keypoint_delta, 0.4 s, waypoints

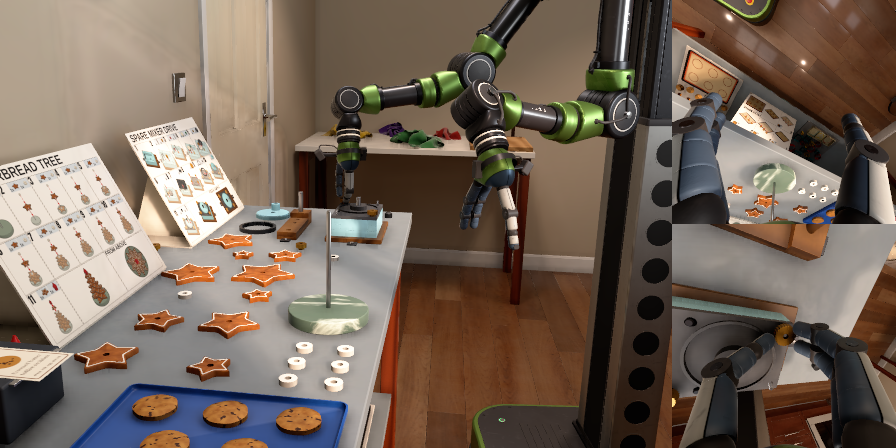R 27 362 1729, -5 95 30, -16 -31 94, 19, tips 0 -19 145, 12 18 147, -12 18 147. L 287 319 1207, 0 100 0, 35 0 -94, 126, tips 0 75 145, 12 -74 147, -12 -74 147. Base. Camera 1302, 0 25 97, 100 -1 0

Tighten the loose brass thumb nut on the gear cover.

R533500530479503474410501423t500500500i500500500m500500500 L500500500m500500500 B500500500
